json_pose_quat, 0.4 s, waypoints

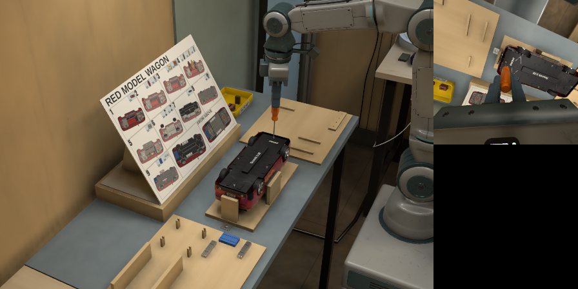R 456 1 220, 1 0 -100, -44 90 -1, 17. Camera -48 1219 983, 40 -72 -57, -88 -48 -2
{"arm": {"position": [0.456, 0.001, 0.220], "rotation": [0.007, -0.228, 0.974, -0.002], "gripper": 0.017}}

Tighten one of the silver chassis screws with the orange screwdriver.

{"arm": {"position": [0.457, 0.001, 0.225], "rotation": [0.006, -0.429, 0.903, -0.001], "gripper": 0.000}}
